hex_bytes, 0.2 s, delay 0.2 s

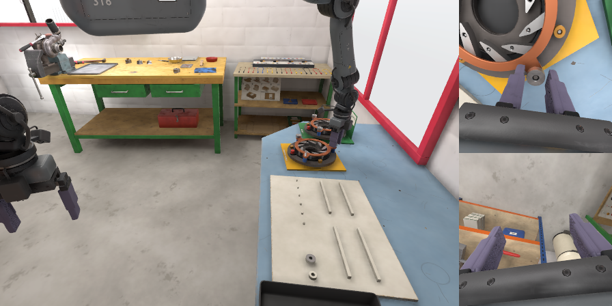R -362 354 352, 0 100 0, 95 0 30, 94. L 457 533 964, 0 100 0, 74 0 67, 32. Base. Camera 613, -1 52 86, 100 1 0

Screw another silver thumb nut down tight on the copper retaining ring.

8008008008008008000008087F48017FF80779AFFA800800800
